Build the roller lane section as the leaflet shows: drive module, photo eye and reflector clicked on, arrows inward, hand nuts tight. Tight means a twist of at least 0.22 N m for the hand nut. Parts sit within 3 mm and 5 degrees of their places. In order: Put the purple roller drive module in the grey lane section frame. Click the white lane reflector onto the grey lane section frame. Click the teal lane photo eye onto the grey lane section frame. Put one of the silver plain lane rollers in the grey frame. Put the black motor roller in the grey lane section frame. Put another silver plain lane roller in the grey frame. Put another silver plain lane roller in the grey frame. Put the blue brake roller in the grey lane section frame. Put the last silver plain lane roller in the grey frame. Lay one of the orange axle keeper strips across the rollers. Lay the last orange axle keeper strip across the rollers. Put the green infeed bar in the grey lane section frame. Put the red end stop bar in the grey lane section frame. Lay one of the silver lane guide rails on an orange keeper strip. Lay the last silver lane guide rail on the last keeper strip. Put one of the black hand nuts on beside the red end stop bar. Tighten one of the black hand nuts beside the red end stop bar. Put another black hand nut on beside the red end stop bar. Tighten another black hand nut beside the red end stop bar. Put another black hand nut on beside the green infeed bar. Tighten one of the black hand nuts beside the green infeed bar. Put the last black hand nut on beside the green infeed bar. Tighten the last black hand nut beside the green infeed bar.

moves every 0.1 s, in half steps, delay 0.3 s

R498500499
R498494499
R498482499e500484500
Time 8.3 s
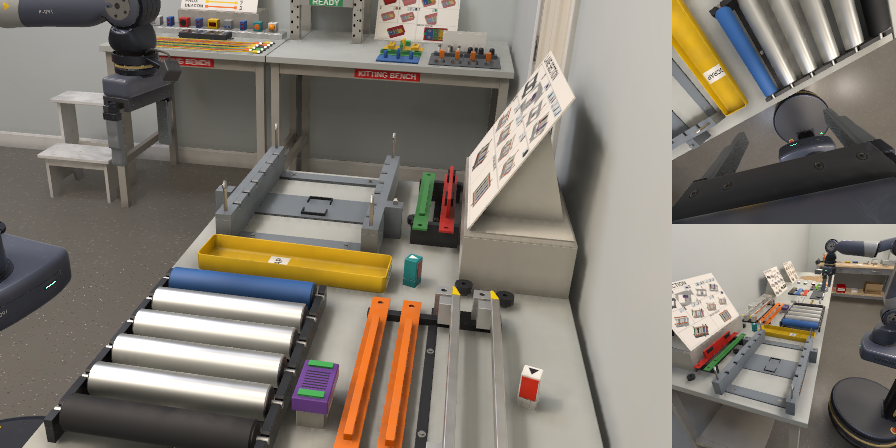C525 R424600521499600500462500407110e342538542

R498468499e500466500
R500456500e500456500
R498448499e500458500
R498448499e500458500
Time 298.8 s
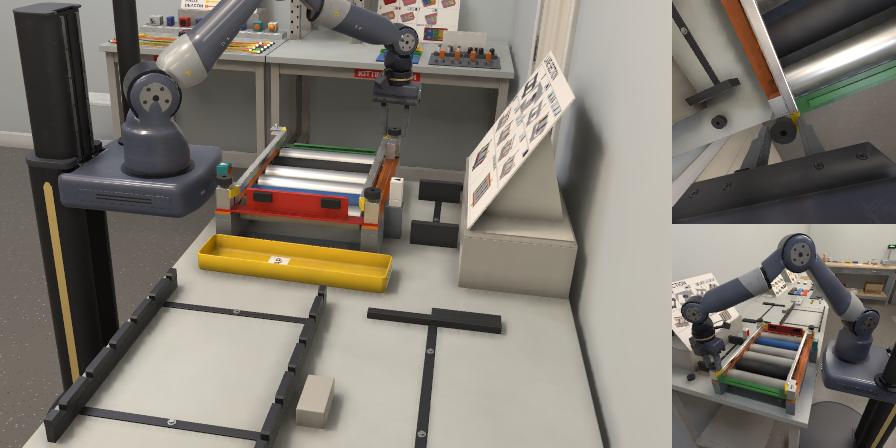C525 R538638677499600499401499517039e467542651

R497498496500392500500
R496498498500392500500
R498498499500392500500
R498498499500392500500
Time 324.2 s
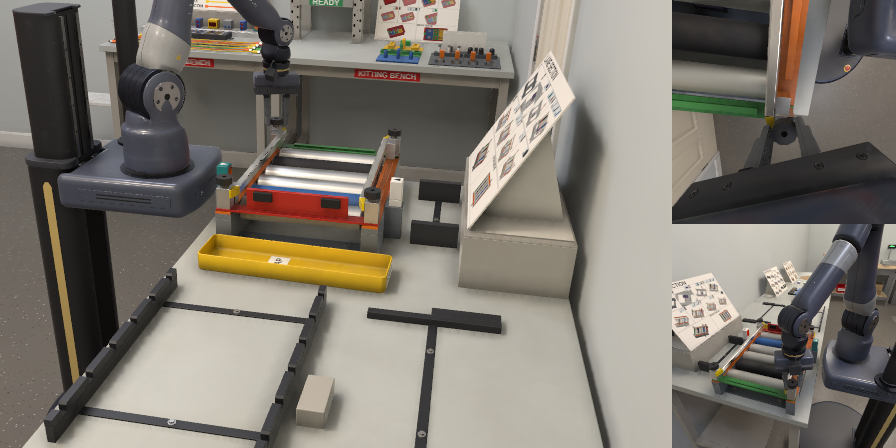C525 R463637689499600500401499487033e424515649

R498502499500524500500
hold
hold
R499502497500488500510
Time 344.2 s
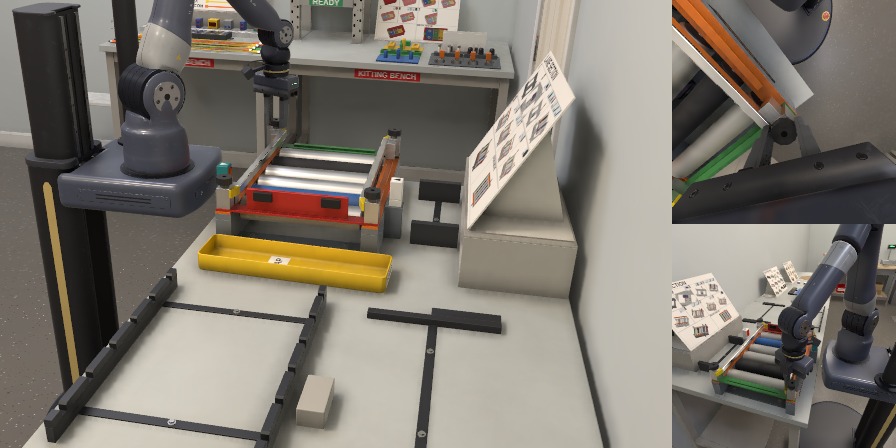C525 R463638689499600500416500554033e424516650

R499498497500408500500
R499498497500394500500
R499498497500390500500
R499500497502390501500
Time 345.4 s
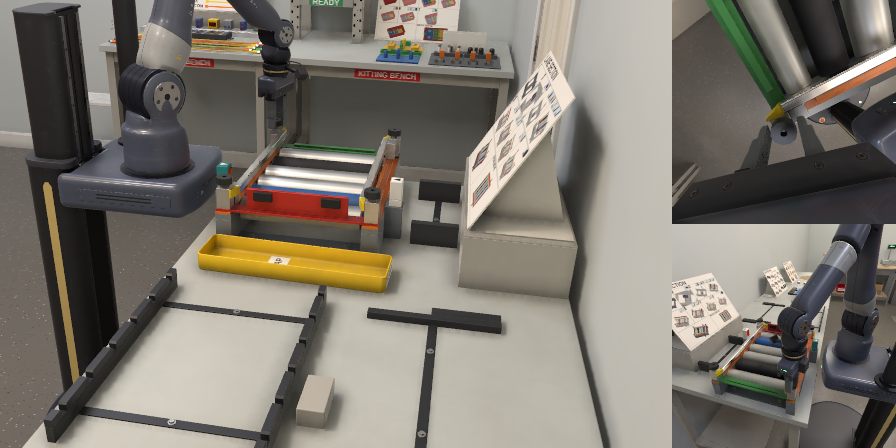C525 R463638689499600499473499404039e424516650

R498498499500392500500
R498498499500390500500
R499498497500390500500
R499500497500392500500
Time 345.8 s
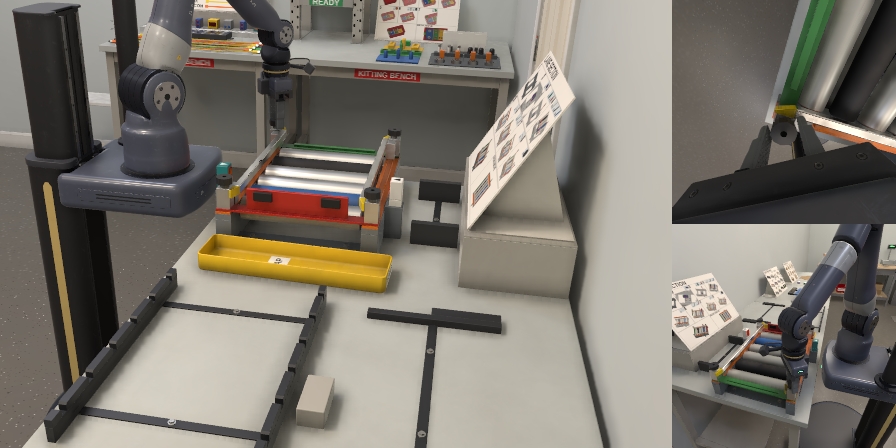C525 R464638690500600500551500414039e424516650

R499500497500392500500
R499498497500392500500
R499498497500390500500
R501498498500392500500
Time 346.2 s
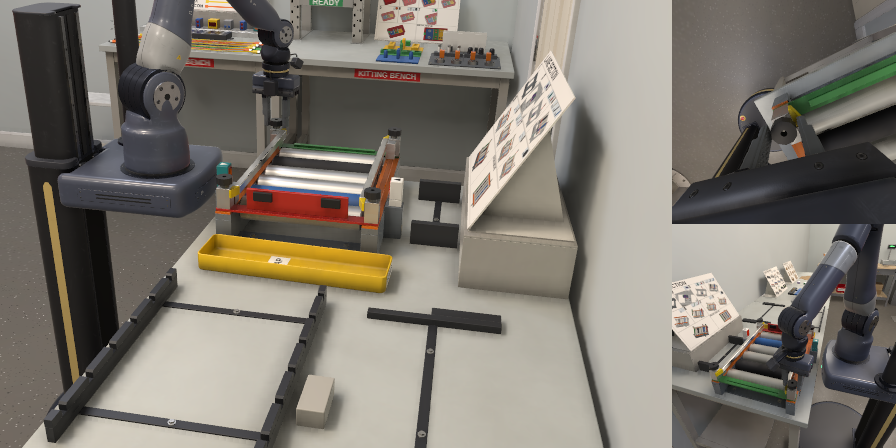C525 R463638690499600500598501478039e424516650

R501500498500392500500
R499500497501392498500
R498500499503390499500
R498498499500392500500
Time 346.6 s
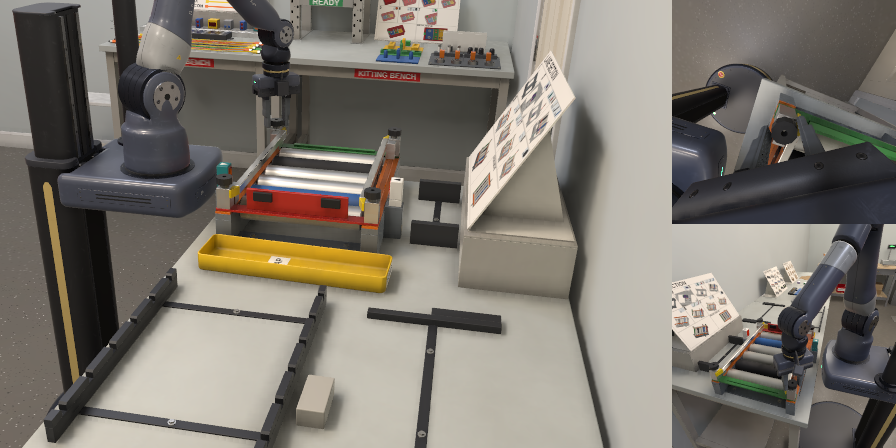C525 R463638689499600499583501556039e424516650

R501498498500400500500
R499498497500436500500
R499500497500476500500
hold
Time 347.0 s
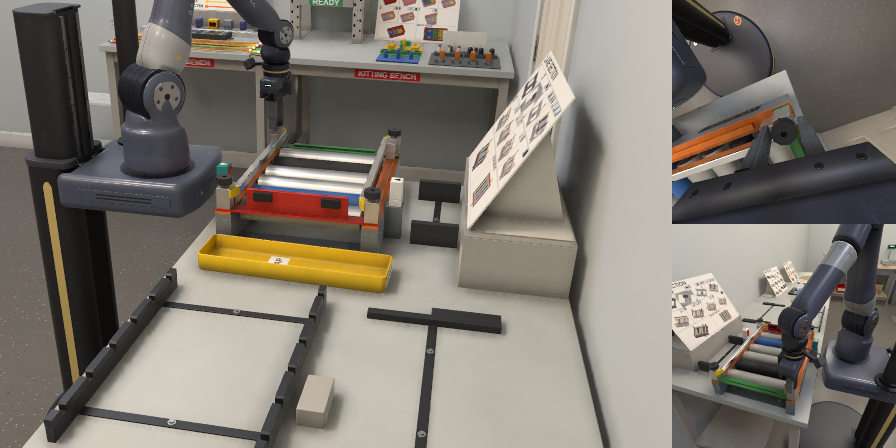C525 R463638690499600500516501599039e424516650

hold
R499498497500512500461
R499498497500528500500
R499498497500560500500
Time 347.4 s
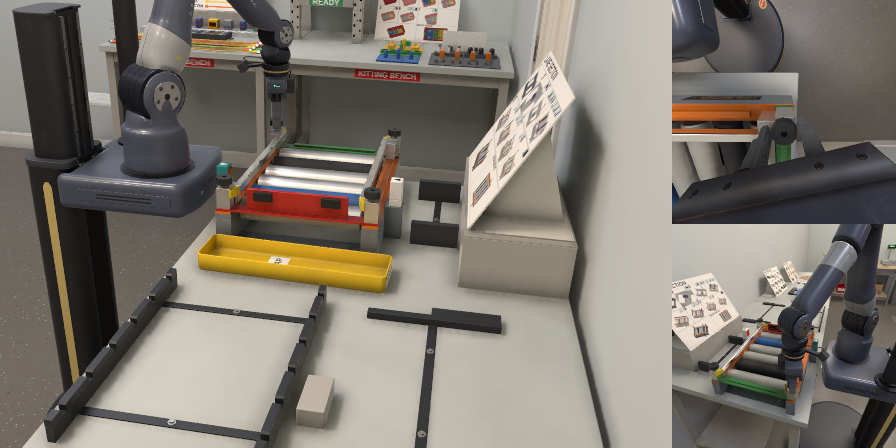C525 R463638690499600499488501599039e424516650

R501500498500588500500
R501500498500600500500
R501500498500600500500
R499500497500600500500
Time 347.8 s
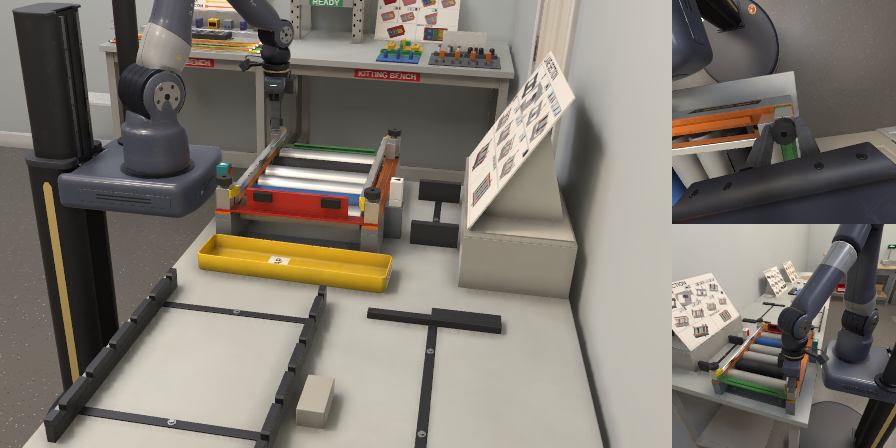C525 R463638690499600499511501599032e424516650

R499500497500602500500
R499500497500602500500
R499500497500602500500
R499500497500602500500
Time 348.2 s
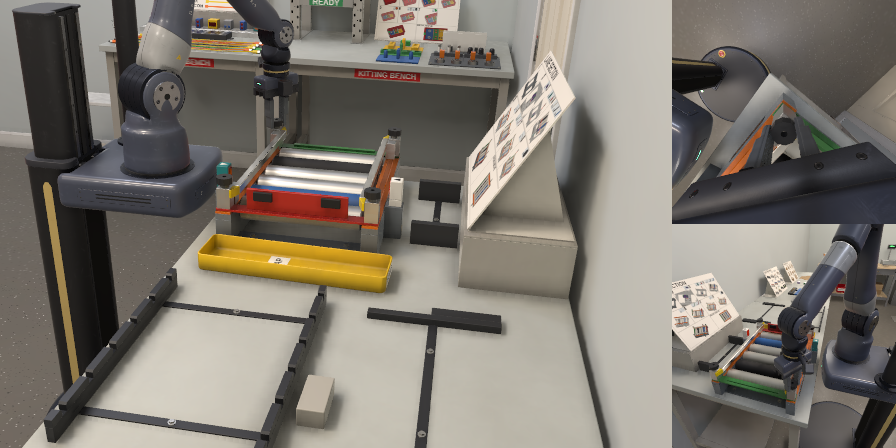C525 R463638690499600500576501565031e424516650

R499500497500602500500
R499500497500602500500
R499500497500602500500
R499500497500602500500
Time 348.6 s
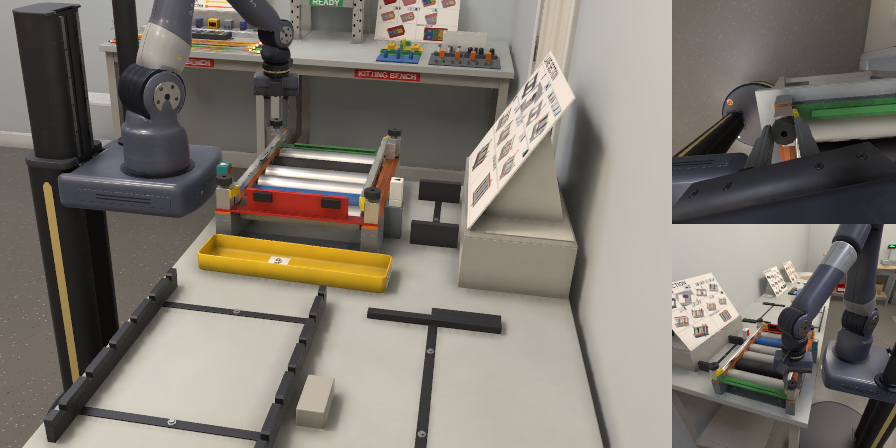C525 R463638690499600500600501494031e424516650

R499500497499604502500
R499500497499602502500
R499500497500602500500
R499500497500602500500
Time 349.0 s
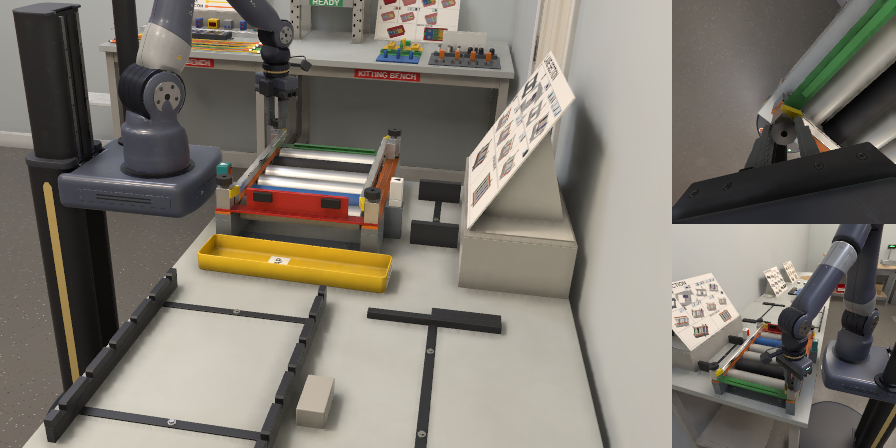C525 R464638690500600500575500434031e424516650

R499500497500602500500
R499500497500602500500
R499500497500598500500
R499500497500582500500
